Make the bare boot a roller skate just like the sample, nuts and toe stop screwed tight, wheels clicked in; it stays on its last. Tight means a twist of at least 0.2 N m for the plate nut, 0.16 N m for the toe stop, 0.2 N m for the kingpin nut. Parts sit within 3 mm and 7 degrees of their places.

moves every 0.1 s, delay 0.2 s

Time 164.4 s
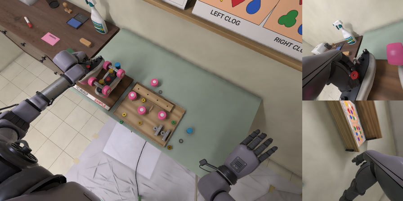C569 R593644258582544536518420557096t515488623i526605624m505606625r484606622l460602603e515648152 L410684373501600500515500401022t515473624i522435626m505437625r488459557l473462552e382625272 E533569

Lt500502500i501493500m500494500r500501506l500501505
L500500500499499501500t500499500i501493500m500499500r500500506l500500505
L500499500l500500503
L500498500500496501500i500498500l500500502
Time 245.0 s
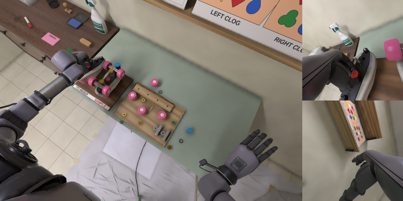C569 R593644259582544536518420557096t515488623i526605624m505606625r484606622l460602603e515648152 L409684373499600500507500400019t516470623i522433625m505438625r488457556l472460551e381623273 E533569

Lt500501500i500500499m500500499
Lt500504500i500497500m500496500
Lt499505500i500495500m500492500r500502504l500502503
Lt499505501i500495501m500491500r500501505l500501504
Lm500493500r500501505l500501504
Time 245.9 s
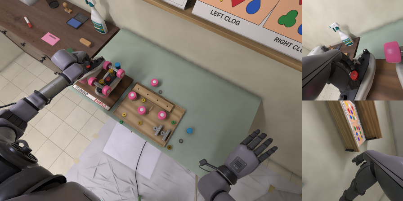C569 R593644258582544536518420557096t515488623i526605624m505606625r484606622l460602603e514648152 L410684373501600500508500400035t516477624i523426626m505428625r489459563l473462557e382624273 E533569

Li500503500
Li500504500
Lt500498500i500502500m500502500
Lt500496500i500501500m500504500
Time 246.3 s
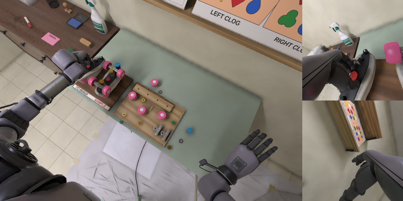C569 R594644258582544536518420557096t515488623i526605624m505606625r484606622l460602603e514648152 L410684374500600500508500400033t515476624i523428626m505430625r489459566l473462560e382624273 E533569

L500500499501500501500m500504500
Lt500497500m500504500
L500500500500498500500t500497500m500504500
L498500501500492500500t500497500m500504500
L497501501500487500500t500501500i500501500m500500501
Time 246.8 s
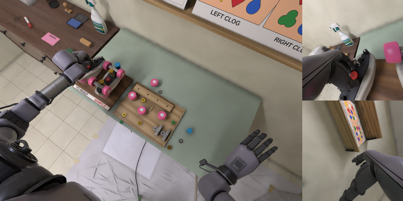C569 R593644258582544536518420557096t515488623i526605624m505606625r484606622l460602603e514648152 L410684373500600500508500400027t515472624i523428626m505434625r489459566l473462560e382624273 E533569

L496501501500485500500t500495499i500504499m500501499l500500499
L496500502500485500500t501488497i499507499m500504498r500500497l500500497
L496500502500486500500t501483495i499509498m500507497
L496500502500488500500i499507499r500500497
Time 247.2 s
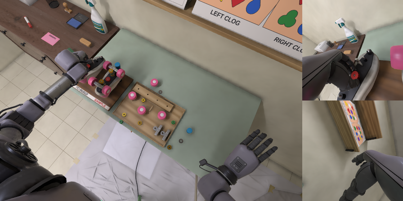C569 R594644258582544536518420557096t515488623i526605624m505606625r484606622l460602603e514648152 L409684374500600500527500404025t515473624i523430625m505436625r489459566l473462559e386628273 E533569

L501500501500505500500t501483495i500505498m500505498r500500497l500500498
Li500505499l500500498
Lt502485496r500500497l500500498
L502499501t501486496i499507498r500499497l500500498
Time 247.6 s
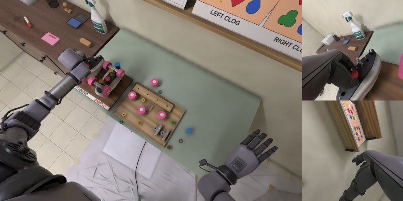C569 R593644258582544536518420557096t515488623i526605624m505606625r484606622l460602603e514648152 L408684374500600500532500405018t515469624i522434624m505439624r489459561l473462556e387628273 E533569

Ll500499498
Lr500499497l500499498
L501500502500502500500l500499498
Lr500499498l500499498
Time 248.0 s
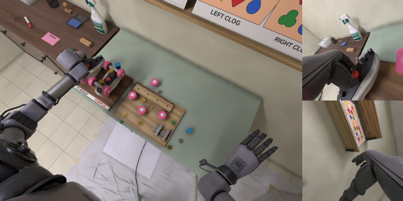C569 R593644258582544536518420557096t515488623i526605624m505606625r484606622l460602603e515648152 L409684374500600500531500405017t516469624i522434624m505440624r488458558l473462553e386628273 E533569

L501499502500498500500i500506499
L500499503501492500500
L499499503501492500500
L500500502500496500500
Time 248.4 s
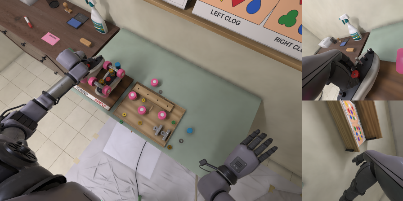C569 R593644258582544536518420557096t515488623i526605624m505606625r484606622l460602603e515648152 L409684374500600500534500406017t516469624i522434625m505440624r488457556l472460551e388629274 E533569

hold
hold
L500500501500500500500
hold
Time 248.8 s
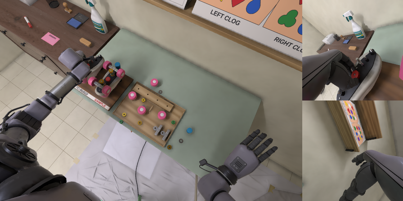C569 R593644258582544536518420557096t515488623i526605624m505606625r484606622l460602603e514648152 L408684374500600500540500408017t515469624i522435625m505440624r488457556l472460551e389630274 E533569

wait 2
Lt502489497i500504499m500504499l500499500
Lt501496499i500501499m500501499l500499500
Lt500501500i500499500m500499500l500501500
L500499502501501501500l500501500
Li500499500m500499500
Lt500500499i500499500m500499500
Lt500502500i500497500m500497500
Lt500505500i501494501m500492501r500501503l500501502
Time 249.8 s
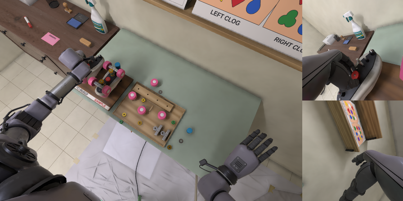C569 R594644258582544536518420557096t515488623i526605624m505606625r484606622l460602603e514648152 L408684375500600500539501408022t514473624i522433625m505438624r488457556l472461551e389630274 E533569

L500500500t501506500m500492501r500502506l500501504
Li500497500m500494501r500503507l500501505
Lt501502500r500501506l500501505
Li500501500m500498500r500500504l500501504
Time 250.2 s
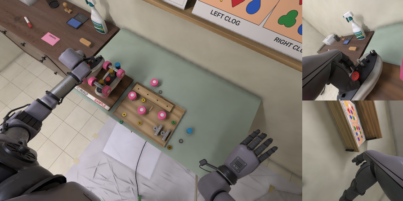C569 R594644258582544536518420557096t515488623i526605624m505606625r484606622l460602603e515648152 L408684375499600501539501408035t515478624i523428625m505430625r489460561l473462555e389630274 E533569

Lr500500503l500500503
Lt500499500m500499500
L500499500l500500501
L500494500
L500488500
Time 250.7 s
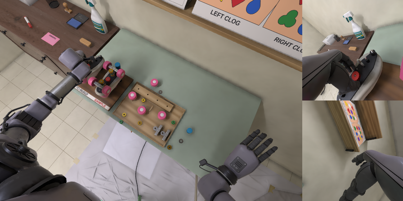C569 R594644258582544536518420557096t515488623i526605624m505606625r484606622l460602603e515648152 L408684375499600501539501408035t515479624i523429625m505428625r489460566l473462559e389630274 E533569

L500480500
L500475500
L499473500
L499474500
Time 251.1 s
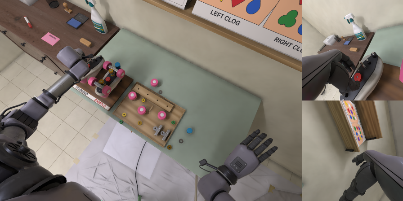C569 R594644258582544536518420557096t515488623i526605624m505606625r484606622l460602603e515648152 L408677375499600501539501408035t515478624i523429625m505428625r489460566l473463560e384625276 E533569

L500480500
L501487500
L501493500
hold
